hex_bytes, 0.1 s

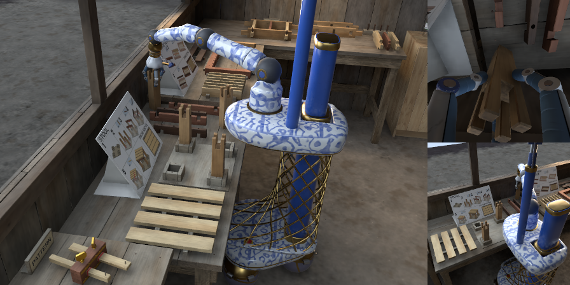R -293 915 2090, -7 99 8, -70 0 -71, 48, tips 0 -28 147, 30 16 147, -31 16 148. Base. Camera 1816, 1 53 85, 100 -3 0

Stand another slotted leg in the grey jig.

800800800800800800C708008517E77957BD7CD86E7C17CC800800800
